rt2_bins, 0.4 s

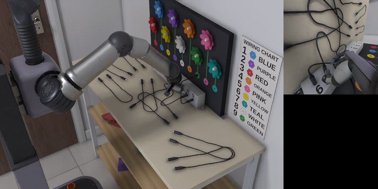R 622 -130 45, 54 -31 -78, 0 93 -37, 13, tips 14 22 91, 15 57 91, 5 37 62, -8 34 57. Base. Camera -104 -1130 1013, 36 70 -62, 87 -50 -6

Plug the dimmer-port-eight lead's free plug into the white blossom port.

0 75 126 156 130 128 119 215 128 128 128 128 128 128 128 128 128 128 128 127 128 128 128
